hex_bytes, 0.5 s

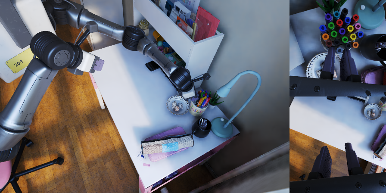R -156 427 433, 36 76 54, 85 -4 -52, 30. L 273 720 507, 57 82 0, 0 0 -100, 14. Camera 860, 3 82 57, 100 -3 0

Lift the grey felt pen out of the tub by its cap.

800800800800800800AF47FC8017FD800800800FEC
